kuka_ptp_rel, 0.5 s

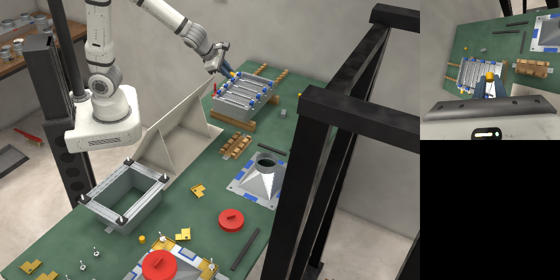R joints 20 2 126 44 24 -23, 538 -108 278, 61 8 -79, -41 -82 -39, 18. Torso joints 532. Base. Camera 193 -1392 1051, 15 75 -64, 98 -21 -1

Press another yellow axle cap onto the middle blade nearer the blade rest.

PTP_REL {A1 -19.31, A2 2.47, A3 6.19, A4 15.14, A5 -20.60, A6 -0.04}
GRIP(0.4)
